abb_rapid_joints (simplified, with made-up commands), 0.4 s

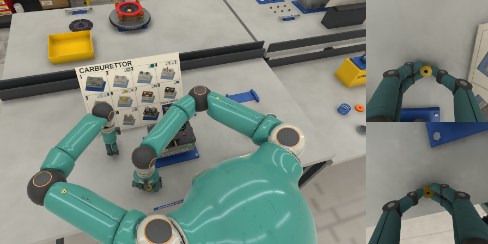R joints 109 14 -78 102 -96 88 54, 308 130 20, 0 0 -100, -53 -85 0, 13, tips 0 -15 145, 12 14 147, -12 16 146. L joints 99 55 -75 92 -91 84 32, 538 153 17, -1 0 -100, 89 -45 -1, 13, tips 0 16 145, 12 -15 146, -12 -14 147. Torso joints 414. Base. Camera -35 287 932, 45 -40 -80, -60 -80 6
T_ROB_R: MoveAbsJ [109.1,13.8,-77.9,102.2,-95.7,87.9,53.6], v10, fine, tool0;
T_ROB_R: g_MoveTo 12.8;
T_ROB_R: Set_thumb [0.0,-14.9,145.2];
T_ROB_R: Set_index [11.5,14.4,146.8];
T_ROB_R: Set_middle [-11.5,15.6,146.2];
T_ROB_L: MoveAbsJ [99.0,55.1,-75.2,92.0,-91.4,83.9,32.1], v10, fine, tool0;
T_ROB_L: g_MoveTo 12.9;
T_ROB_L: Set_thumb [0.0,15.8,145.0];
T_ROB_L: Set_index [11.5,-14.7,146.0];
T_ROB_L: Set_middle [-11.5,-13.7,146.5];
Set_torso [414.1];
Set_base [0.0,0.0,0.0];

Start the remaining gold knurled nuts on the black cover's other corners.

T_ROB_R: MoveAbsJ [112.1,16.7,-74.0,105.0,-91.2,90.8,48.3], v150, fine, tool0;
T_ROB_R: g_MoveTo 0.3;
T_ROB_R: Set_thumb [0.0,-4.0,141.2];
T_ROB_R: Set_index [11.5,5.5,143.8];
T_ROB_R: Set_middle [-11.5,6.8,143.4];
T_ROB_L: g_MoveTo 0.0;
T_ROB_L: Set_thumb [0.0,2.8,140.0];
T_ROB_L: Set_index [11.5,-4.8,142.3];
T_ROB_L: Set_middle [-11.5,-2.6,142.5];
Set_base [0.1,0.0,0.0];
